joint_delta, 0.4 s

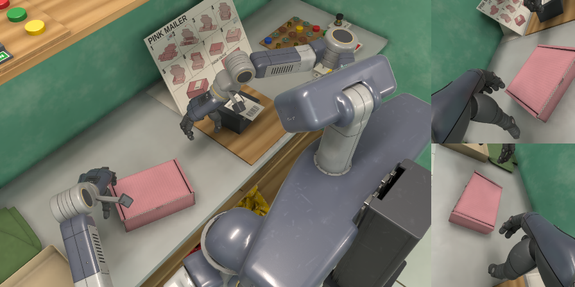R joints 47 93 -83 108 90 -62 7, 448 -78 177, -2 -4 -100, 58 82 -4, 60, tips 15 9 125, 24 84 126, 6 83 125, -10 41 66, -22 39 60. L joints 74 79 -78 101 99 -63 -26, 480 246 167, 9 -8 -99, -66 74 -12, 80, tips 15 2 124, 21 -91 125, 4 -95 125, -12 -96 122, -28 -96 107. Torso joints 548. Base. Camera -130 490 1117, 43 -46 -78, -74 -68 -1

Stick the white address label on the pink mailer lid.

R521473553394679356092484t500507500i500491500m500492500r500500500l500500500 L423504512417545451387476t500492501i500517500m500519500r500519500l501517503 T501 B500500500
